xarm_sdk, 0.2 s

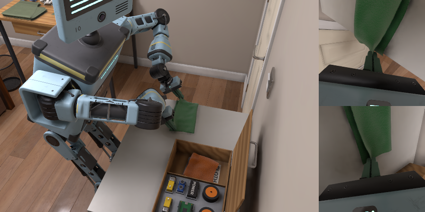R 409 75 21, 56 7 -82, 82 11 57, 2. L 391 310 20, 57 12 -81, -81 -10 -58, 2. Base. Camera 642 -878 1096, -22 69 -69, 96 29 -2
right.set_servo_cartesian([408.8, 74.9, 21.1, 145.6, -0.1, 97.5])
right.set_gripper_position(15)
left.set_servo_cartesian([391.3, 310.4, 19.7, -144.4, 2.1, -81.2])
left.set_gripper_position(15)
base.move(0.0, 0.0, 0.0)

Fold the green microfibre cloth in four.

right.set_servo_cartesian([408.5, 74.9, 20.6, 145.7, 0.0, 97.6])
right.set_gripper_position(108)
left.set_servo_cartesian([391.4, 310.3, 19.7, -144.3, 2.1, -81.2])
left.set_gripper_position(107)
base.move(0.0, 0.1, 0.0)
